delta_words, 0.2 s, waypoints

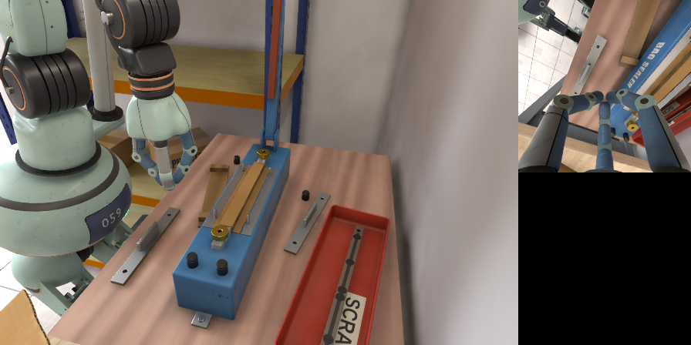R -145 321 474, 1 100 0, 96 -1 -28, 6, tips 0 -11 144, 10 5 143, -10 5 143. Base. Camera 453, 0 54 84, 100 -1 0

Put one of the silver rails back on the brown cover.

R left 37 down 21 near 10 tipaway 0 open 14t500493503i506503504m494503504 B499500500
